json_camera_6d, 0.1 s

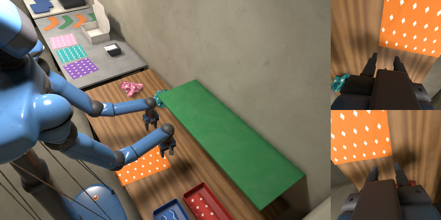R 7 263 1410, -2 69 72, 90 -30 32, 48. L -96 116 1551, -2 70 72, -90 30 -32, 49. Base. Camera 1348, 2 -70 -72
{"right": {"position": [0.007, 0.263, 1.410], "rotation": [-0.436, -0.654, 0.618, 0.900, -0.301, 0.316], "gripper": 0.048}, "left": {"position": [-0.096, 0.116, 1.551], "rotation": [0.442, 0.649, -0.619, -0.897, 0.301, -0.324], "gripper": 0.049}, "base": [0.000, 0.000, 0.000]}

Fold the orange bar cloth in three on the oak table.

{"right": {"position": [0.007, 0.269, 1.416], "rotation": [-0.436, -0.654, 0.618, 0.900, -0.301, 0.316], "gripper": 0.048}, "left": {"position": [-0.095, 0.122, 1.557], "rotation": [0.442, 0.649, -0.619, -0.897, 0.301, -0.324], "gripper": 0.049}, "base": [0.000, 0.000, 0.000]}
